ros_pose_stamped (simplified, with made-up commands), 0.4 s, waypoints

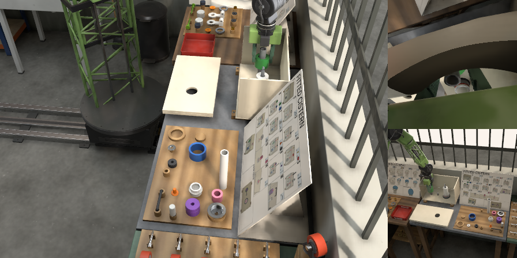R 798 246 888, 0 0 -100, 68 73 0, 51. Base. Camera 1702 -682 1819, -58 39 -71, 58 82 -2
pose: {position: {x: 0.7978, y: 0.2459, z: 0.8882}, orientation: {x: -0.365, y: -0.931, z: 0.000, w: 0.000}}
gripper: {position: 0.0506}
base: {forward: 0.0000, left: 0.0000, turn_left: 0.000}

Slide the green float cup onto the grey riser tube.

pose: {position: {x: 0.7979, y: 0.2459, z: 0.8875}, orientation: {x: -0.367, y: -0.930, z: 0.000, w: -0.001}}
gripper: {position: 0.0608}
base: {forward: -0.0003, left: -0.0001, turn_left: 0.000}
